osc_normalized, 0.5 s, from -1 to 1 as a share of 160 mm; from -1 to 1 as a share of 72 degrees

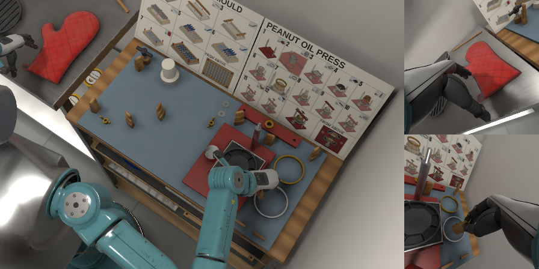R 323 -575 166, 2 -3 -100, 60 -80 3, 4, tips 15 37 124, 23 56 126, 7 56 125. L 415 281 122, 0 0 -100, -100 0 0, 96, tips 15 12 123, 21 -106 124, 4 -106 125. Base. Camera -57 -578 1387, 34 16 -92, 42 -91 -1

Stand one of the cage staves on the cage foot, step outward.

[0.440, 0.266, 0.205, 0.000, -0.001, -0.030, 1.00, 0.000, 0.000, 0.000, 0.000, 0.000, 0.000, 0.000, 0.000, 0.000, 0.000, 0.000, 0.000, 0.000, 0.000, 0.000, -1.00, 0.000, 0.000, 0.000, 0.000, 0.000, 0.000, 0.000, 0.000, 0.000, 0.000, 0.000, 0.000]
